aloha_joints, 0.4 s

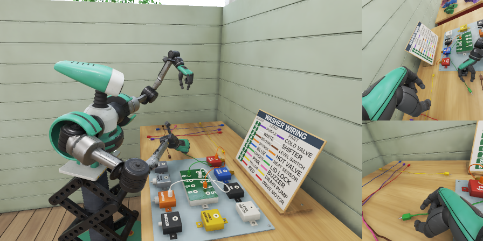R joints 79 18 -87 105 46 -40 88, 416 218 42, -28 64 -71, 91 41 1, 16, tips 15 25 124, 15 68 126, 7 43 74, -10 40 66, -21 39 60. L joints 108 74 -43 92 102 -108 -6, 421 386 378, 0 0 -100, -85 52 0, 15, tips 15 -26 124, 16 -68 126, 6 -44 74, -10 -40 66, -21 -39 60. Torso joints 205. Base. Camera 593 -904 594, -14 94 -32, 99 15 0
[1.885, 1.295, -0.753, 1.602, 1.789, -1.878, -0.102, 0.16, 0.015, -0.026, 0.124, 0.016, -0.068, 0.126, 0.006, -0.044, 0.074, -0.010, -0.040, 0.066, -0.021, -0.039, 0.060, 1.378, 0.321, -1.510, 1.832, 0.801, -0.702, 1.532, 0.16, 0.015, 0.025, 0.124, 0.015, 0.068, 0.126, 0.007, 0.043, 0.074, -0.010, 0.040, 0.066, -0.021, 0.039, 0.060, 0.205, 0.000, 0.000, 0.000]

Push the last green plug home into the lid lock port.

[1.885, 1.295, -0.753, 1.602, 1.789, -1.878, -0.102, 0.16, 0.015, -0.025, 0.124, 0.015, -0.068, 0.126, 0.006, -0.044, 0.074, -0.010, -0.040, 0.066, -0.021, -0.040, 0.060, 1.476, 0.201, -1.590, 1.581, 1.456, -0.538, 0.836, 0.17, 0.015, 0.025, 0.124, 0.015, 0.068, 0.126, 0.006, 0.043, 0.073, -0.010, 0.040, 0.066, -0.021, 0.039, 0.059, 0.205, 0.000, 0.000, 0.000]
